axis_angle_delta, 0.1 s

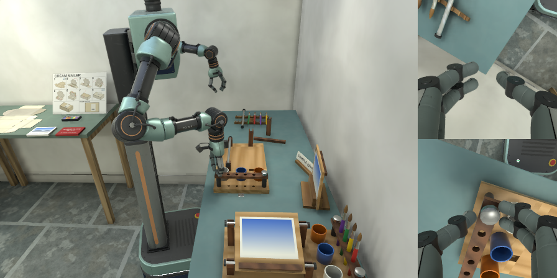R 227 -322 103, 0 0 -100, -10 99 0, 27, tips 0 -22 145, 12 22 146, -12 22 147. L 372 422 192, 15 3 -99, -97 -21 -15, 22, tips 0 20 146, 12 -19 147, -12 -19 146. Base. Camera 83 -1252 767, 11 87 -48, 99 -16 -6

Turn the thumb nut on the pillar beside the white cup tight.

right position: 0.1 0.0 0.0; rotation: 0.00 0.00 1.00 31.0; gripper: 2.7; thumb: 0.0 0.0 0.0; index: 0.0 0.0 0.0; middle: 0.0 0.0 0.0
left position: 0.0 0.0 0.0; gripper: 2.2; thumb: 0.0 0.0 0.0; index: 0.0 0.0 0.0; middle: 0.0 0.0 0.0
